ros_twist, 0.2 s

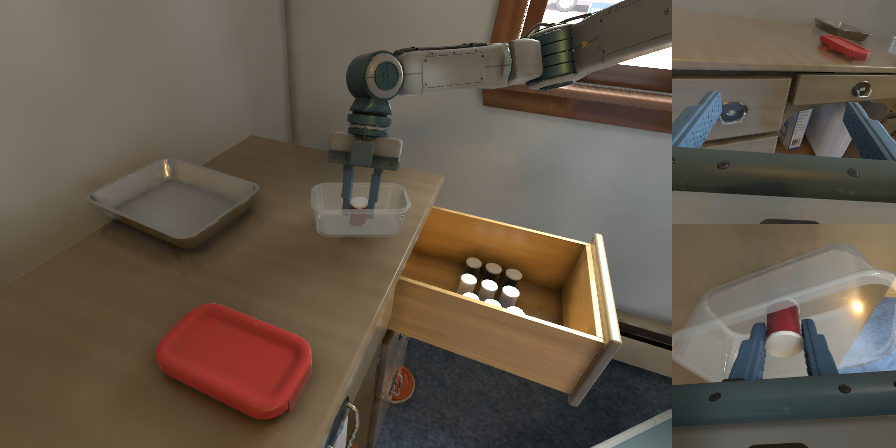R 491 -531 799, 20 29 -93, -82 57 0, 30. L 745 184 803, 34 -94 -7, -93 -35 11, 110. Camera 721 -43 1155, -29 -76 -58, -94 35 2

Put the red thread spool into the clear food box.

right_twist: {linear: {x: -0.004, y: 0.002, z: -0.005}, angular: {x: -0.02, y: -0.02, z: 0.01}}
right_gripper: {position: 0.048}
left_twist: {linear: {x: 0.000, y: 0.000, z: 0.000}, angular: {x: 0.00, y: 0.00, z: 0.00}}
left_gripper: {position: 0.110}
